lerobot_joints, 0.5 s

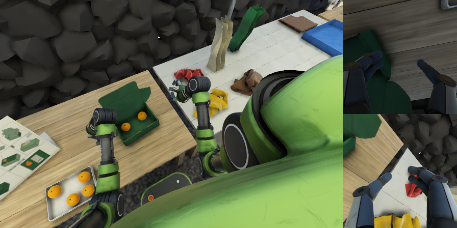R joints 21 -1 123 29 -106 17, 556 -305 1020, 83 -2 -55, 43 -60 68, 34, tips 0 -26 146, 12 25 146, -12 25 147. L joints -20 8 102 -46 -104 -98, 519 158 919, 8 5 -99, 26 96 7, 74, tips 0 46 145, 12 -45 147, -12 -45 147. Torso joints 680. Base. Head -29 60. Camera 92 -33 1669, 43 -24 -87, -48 -88 0
{"right_j1.pos": 20.7, "right_j2.pos": -1.4, "right_j3.pos": 122.8, "right_j4.pos": 29.2, "right_j5.pos": -105.6, "right_j6.pos": 17.4, "right_grip.pos": 27, "right_thumb_x.pos": 0.0, "right_thumb_y.pos": -26.2, "right_thumb_z.pos": 145.5, "right_index_x.pos": 11.5, "right_index_y.pos": 25.2, "right_index_z.pos": 146.4, "right_middle_x.pos": -11.5, "right_middle_y.pos": 25.3, "right_middle_z.pos": 146.8, "left_j1.pos": -19.6, "left_j2.pos": 8.0, "left_j3.pos": 101.8, "left_j4.pos": -46.2, "left_j5.pos": -104.3, "left_j6.pos": -98.1, "left_grip.pos": 59, "left_thumb_x.pos": 0.0, "left_thumb_y.pos": 46.4, "left_thumb_z.pos": 145.3, "left_index_x.pos": 11.5, "left_index_y.pos": -45.1, "left_index_z.pos": 146.8, "left_middle_x.pos": -11.5, "left_middle_y.pos": -44.7, "left_middle_z.pos": 146.8, "t1.pos": 680.3, "forward.pos": 0.0, "left.pos": 0.0, "turn_left.pos": 0.0, "pan.pos": -28.6, "tilt.pos": 60.3}

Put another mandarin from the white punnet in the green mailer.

{"right_j1.pos": 20.7, "right_j2.pos": -1.4, "right_j3.pos": 122.8, "right_j4.pos": 29.1, "right_j5.pos": -105.6, "right_j6.pos": 17.5, "right_grip.pos": 27, "right_thumb_x.pos": 0.0, "right_thumb_y.pos": -26.5, "right_thumb_z.pos": 145.6, "right_index_x.pos": 11.5, "right_index_y.pos": 25.5, "right_index_z.pos": 146.9, "right_middle_x.pos": -11.5, "right_middle_y.pos": 25.2, "right_middle_z.pos": 146.9, "left_j1.pos": -4.7, "left_j2.pos": 1.5, "left_j3.pos": 105.7, "left_j4.pos": -54.1, "left_j5.pos": -101.8, "left_j6.pos": -105.2, "left_grip.pos": 59, "left_thumb_x.pos": 0.0, "left_thumb_y.pos": 45.9, "left_thumb_z.pos": 146.1, "left_index_x.pos": 11.5, "left_index_y.pos": -45.4, "left_index_z.pos": 146.8, "left_middle_x.pos": -11.5, "left_middle_y.pos": -45.1, "left_middle_z.pos": 146.8, "t1.pos": 680.3, "forward.pos": 0.0, "left.pos": -0.1, "turn_left.pos": 0.0, "pan.pos": -28.6, "tilt.pos": 60.3}
